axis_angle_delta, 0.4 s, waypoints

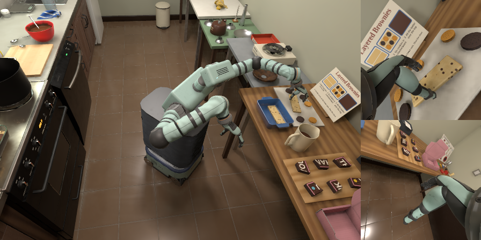R 499 -255 1041, 0 0 -100, 100 0 0, 81, tips 13 -10 103, 18 89 104, 3 90 105. L 674 400 915, 0 0 -100, -89 -45 0, 69, tips 13 1 105, 18 -80 105, 4 -80 105. Base. Camera 636 -908 1858, -36 55 -75, 81 59 4

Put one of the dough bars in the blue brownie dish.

right position: 0.0 0.0 0.0
left position: 0.1 -0.1 -2.4; gripper: 5.9; thumb: 0.0 -0.5 0.0; index: 0.0 0.4 0.0; middle: 0.0 0.5 0.0
